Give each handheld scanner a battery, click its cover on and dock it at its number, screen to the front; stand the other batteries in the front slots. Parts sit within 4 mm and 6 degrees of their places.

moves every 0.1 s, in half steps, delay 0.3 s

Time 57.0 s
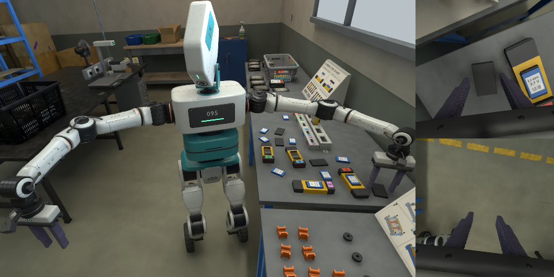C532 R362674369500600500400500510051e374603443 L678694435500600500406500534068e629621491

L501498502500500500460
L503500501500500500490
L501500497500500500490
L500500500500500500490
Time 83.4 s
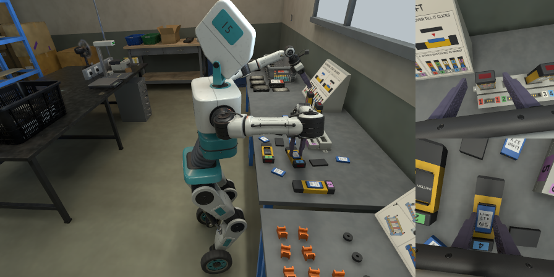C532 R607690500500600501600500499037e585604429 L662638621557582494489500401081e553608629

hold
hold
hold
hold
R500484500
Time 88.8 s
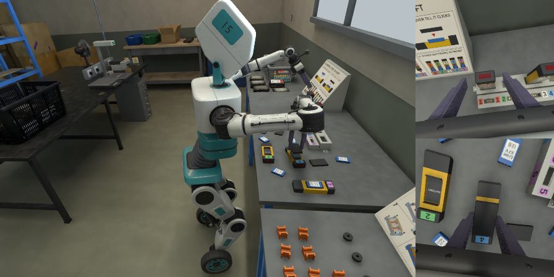C532 R606681501500600501600500498048e585600430 L662638621557582494489500401081e553608629

hold
R500502500
R500510500
R500518500
R500522500
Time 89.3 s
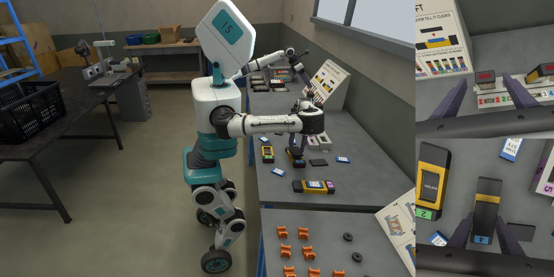C532 R607684500500600500600500499048e585601429 L662638621557582494489500401081e553608629

R498522501
R500520500
R500518500
R500518500
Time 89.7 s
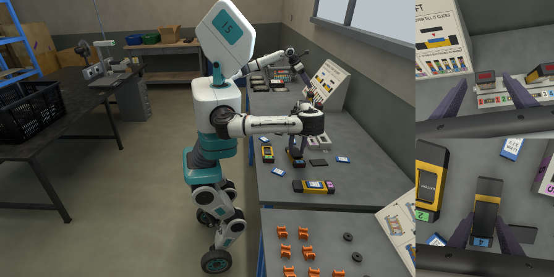C532 R607687500500600500600500499048e585603430 L662638621557582494489500401081e553608629

R499524498500500500500
R499524498
hold
hold
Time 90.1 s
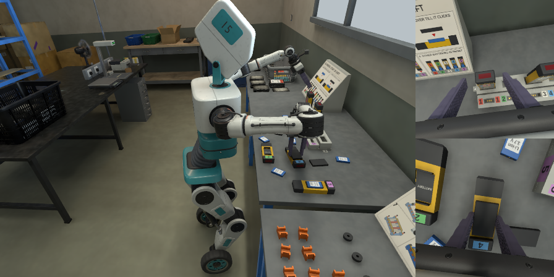C532 R607690500500600500600500499048e586604430 L661637621557582494489500401081e553608629

R499512498
R499504498500500500529
R500502500
hold
R500500500
hold
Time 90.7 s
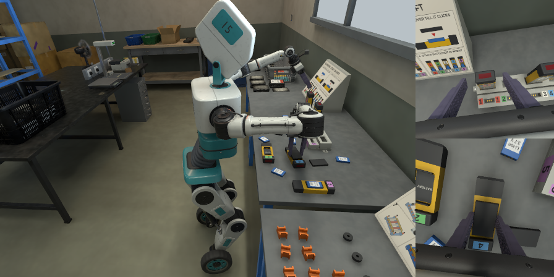C532 R607690500500600500600500499048e586604430 L662638621557582494489500401081e553608629

hold
hold
hold
R500512500
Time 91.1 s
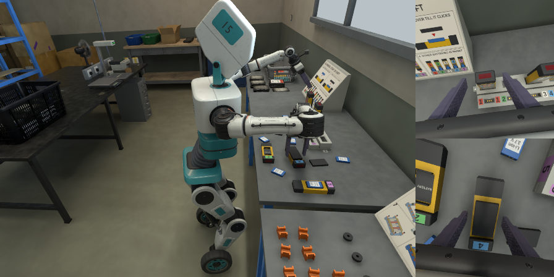C532 R607690500500600500600500499077e586604430 L662638621557582494489500401081e553608629

R499522498
R499526498
R500522500500500500460
R500516500500500500460
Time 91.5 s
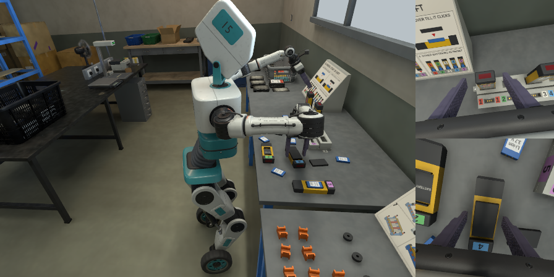C532 R607691500500600500600500499077e586604430 L662638621557582494489500401081e553608629

R500508500500500500460
hold
R500500500500500500460
R500500500500500500460
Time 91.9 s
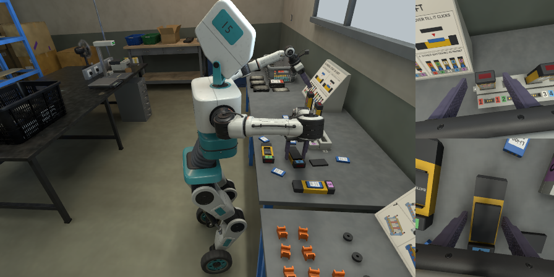C532 R606695500500600500600500499077e586607430 L662638621557582494489500401081e553608629

R500500500500500500490
R500500500500500500490
R500500500500500500490
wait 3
R500480500e498482501 L489498485498504496504
R500458500501502502500 L475496465496510491500
R501430506500514504500 L455494444493516485500
R502414510497528508500 L440492422489522481500
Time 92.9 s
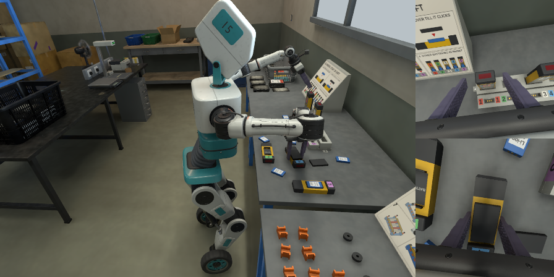C532 R607696500500600500600500499058e586607430 L662638621557582494489500401081e553608629

R505418515493548514500 L430492409486528478500
R506434519494564520500 L424492401485530476500
R505450522493570523500 L422490397485530476500
R505458522492570521500 L421488395485532476500
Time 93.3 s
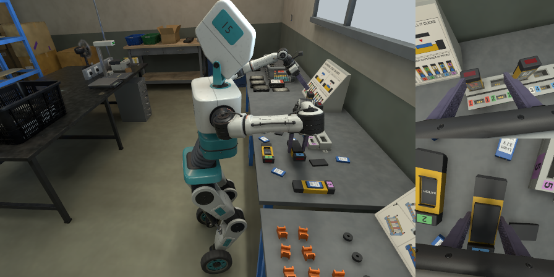C532 R607682500497600499599503489058e585600431 L653636609564575484478497402085e542613638

R505462522492570521500 L420488396485532476500
R505464522492572521500 L418488397484532474500
R505466520492572521500e502490519 L418488397484532474500e439498515
R505466522492572521500e500490513 L418488397485532476500
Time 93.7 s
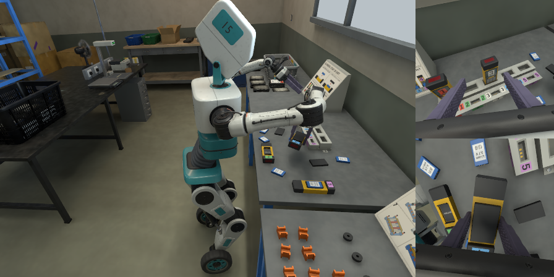C532 R608671505479598500579517441058e587597439 L636634588570560462456494410085e525619646

R508464523492572521500e500494509 L420488396485532476500
R508466523492572521500e499496503 L422490397487532475500
R508464523493572523500e499494498 L435492400487528477500
R509464524493572523500e497492493 L451496408488522483500
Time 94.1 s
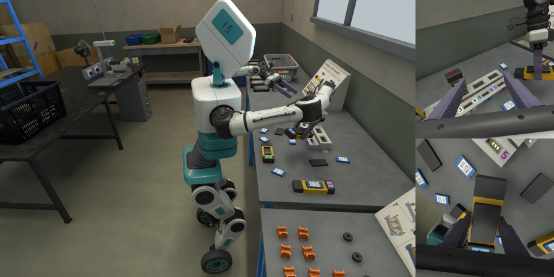C532 R609664509467594508540522411058e587596443 L620632569569544443438494421085e512619650

R512462525492572521500e495488489 L480502428493514490500
R512462525492570521500e493486485 L502506451498506495500
R514460526495568522500e493482484 L508504474
R513460525494564520500e493482485
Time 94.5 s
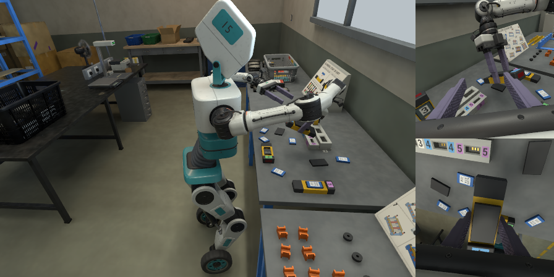C532 R611655515459588526477517404058e587594443 L603630545560525424422499438085e510622650

R511468519494550516500e492484488
R507478515498534510500
R505488506500516504500
R501494502499504503500
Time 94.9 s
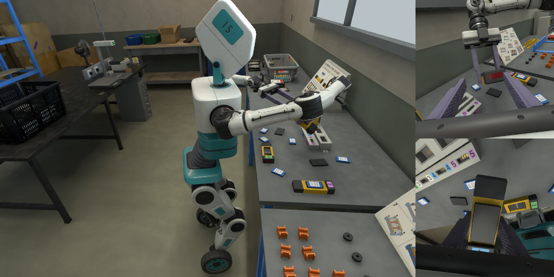C532 R614647520463583541431505428058e585591440 L603631538559523422420501440085e516625648

R500498500
R500500500500500500500
hold
L501500497
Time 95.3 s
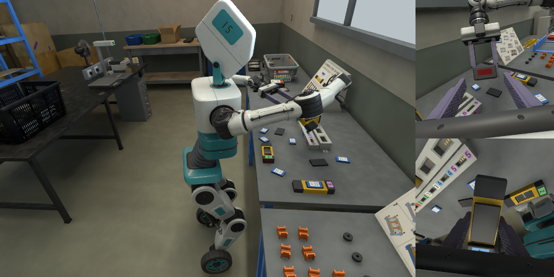C532 R615644522466582546420500440058e584589439 L603631538559523422420500440085e516625648

L508502490
L516506477
R500498500 L525510464
L532510459
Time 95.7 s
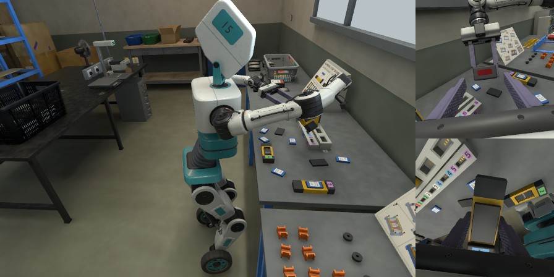C532 R615644522466582546420500440058e585589439 L603631538559523422420501440085e517625648

L528508465499500503500
L519506474499500503460
L511504486500500500460
L504502494500500500460
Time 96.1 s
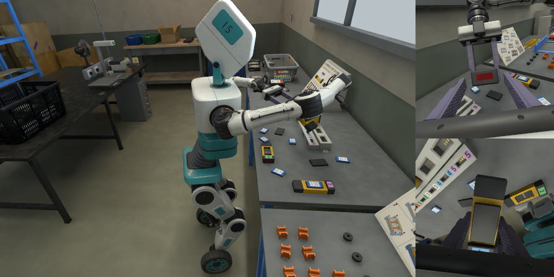C532 R615644522466582546420500440058e584589439 L609633531558523422420501440085e526630644

hold
L500500500500500500460
L501500502500500500490
L501500502500500500490
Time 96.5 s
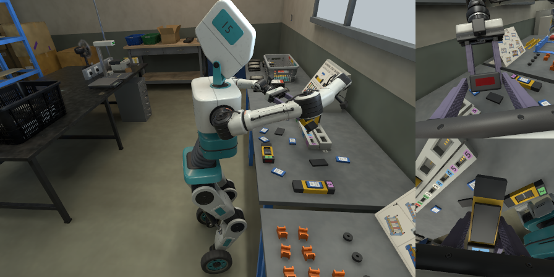C532 R615644522466582546420500440058e584589439 L611634527558523422420499440066e531633641

L501500502500500500490
hold
hold
hold
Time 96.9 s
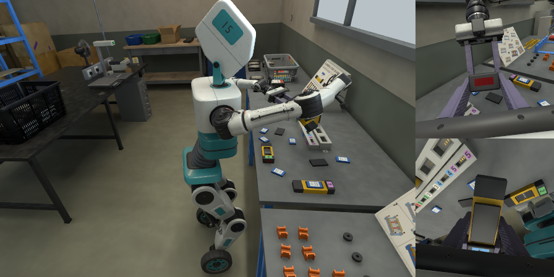C532 R616644522466582546420500440058e585589439 L611634527558523422420499441059e531633641

hold
R497500499500500500525
hold
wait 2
L499494498499500498500
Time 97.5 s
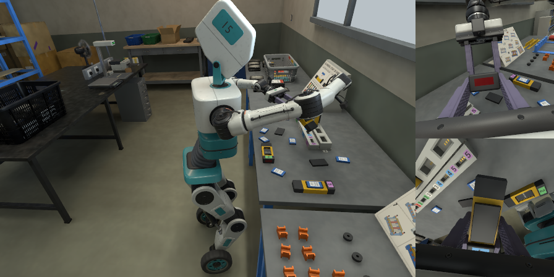C532 R615644522466582546420500441058e584589439 L611634527557523421419499441059e531633641

hold
hold
hold
R507484492 L499510507500498500500
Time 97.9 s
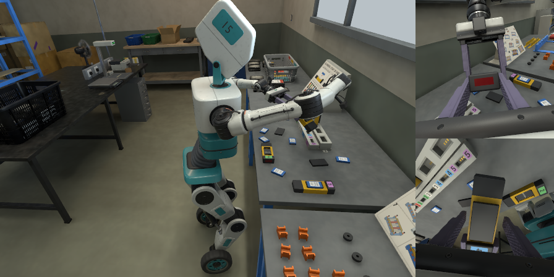C532 R615644522466582546420500440083e584589438 L612634528558524422420499440059e531633641

R513470481 L506522517502494505500
R511460462498498496500 L532522527508484518500
R504466446495496494500 L563514533516474530500e552480479
R478502433489494490500 L585506536520466539500e583464460
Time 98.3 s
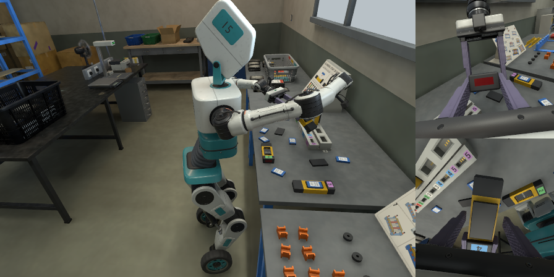C532 R616642521466582546420500440083e584589439 L612636529559525423420499439059e531633642

R454542429482492484473 L598506541524458544500e600452444
R440564431481490482500 L599504543525456546500
R437570434481490482500 L596502542525456546500
R440570441482490484500 L586502540524460542500
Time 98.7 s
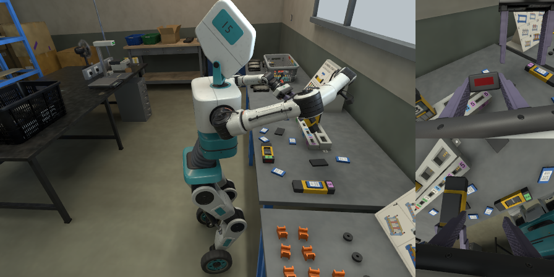C532 R614640509470587540422501438083e581585432 L626639536563550441437491423059e541629637

R445564448483492486500 L578502537522462538500
R448560449483492486500 L569506535520466535500
R447558447484492485500 L560510530516472530500
R446560445484492485500e475496470 L550516523513478523500
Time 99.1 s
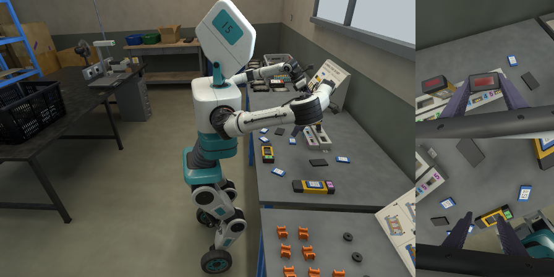C532 R601655495480595525427502432056e574583417 L646640545554580473467491406059e562615618

R441566443483490486500e478496475 L533524516510486513500
R441570443482490484500 L518526510506492504500
R447570447483492486500e493522475 L507518506
R457562458486494489500e502534481
